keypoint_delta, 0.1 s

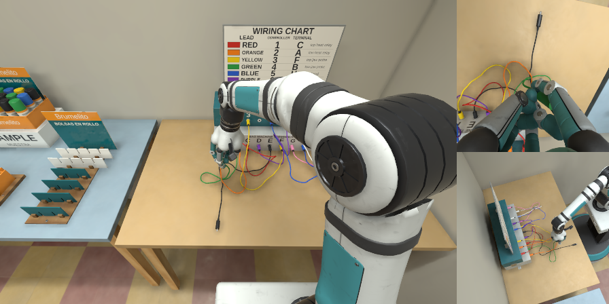R -12 539 490, -11 99 -4, -67 -4 74, 16, tips 0 25 106, 11 -6 148, 11 7 146, 5 -11 124, 24 9 79. Base. Head 0 45. Camera 1557, 0 71 71, 100 0 0

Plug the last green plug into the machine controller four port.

R498503498513500496492499494t500503494i499504499m500497499r507494488l498498513
